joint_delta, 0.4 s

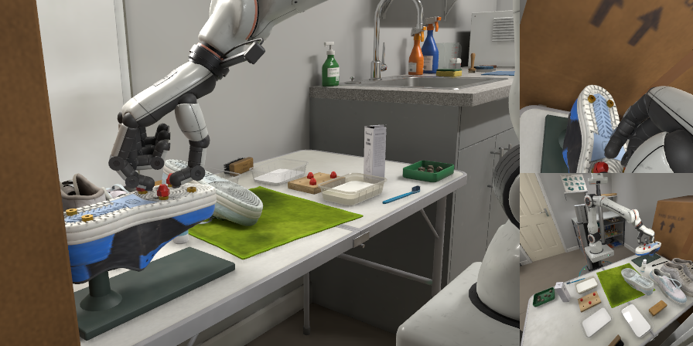R joints -26 -1 111 19 47 -66, 501 324 864, 2 2 -100, 49 87 3, 8, tips 24 45 154, 25 88 156, 9 62 105, -14 57 94, -30 56 84. Torso joints 282. Base. Camera -112 767 1072, 66 -71 -24, -74 -67 -3

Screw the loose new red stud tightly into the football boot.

R547609373509776078500t500500500i500500500m500500500r500500500l500500500 B500500500
